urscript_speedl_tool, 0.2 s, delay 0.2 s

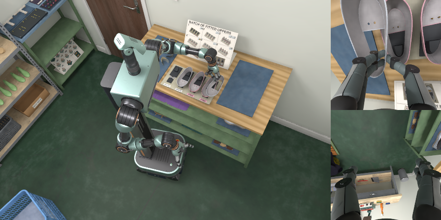R -91 1564 550, 35 93 -10, 50 -10 86, 126, tips 0 -75 146, 12 74 147, -12 74 147. L 151 1599 1151, 14 98 -15, -69 20 70, 0, tips 0 6 145, 12 -7 147, -12 -7 146. Base. Camera 1726, -12 86 49, 99 14 0

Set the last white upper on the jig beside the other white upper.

speedl(in_tool([0.003, 0.002, -0.003, 0.00, 0.00, 0.00]), a=5) # right
rq_move(0) # right
set_thumb([0.000, 0.000, 0.000]) # right
set_index([0.000, 0.000, 0.000]) # right
set_middle([0.000, 0.000, 0.000]) # right
speedl(in_tool([0.000, 0.006, -0.001, 0.00, 0.00, 0.00]), a=5) # left
rq_move(255) # left
set_thumb([0.000, 0.000, 0.000]) # left
set_index([0.000, 0.000, 0.000]) # left
set_middle([0.000, 0.000, 0.000]) # left
set_base([-0.254, 0.069, 0.06])
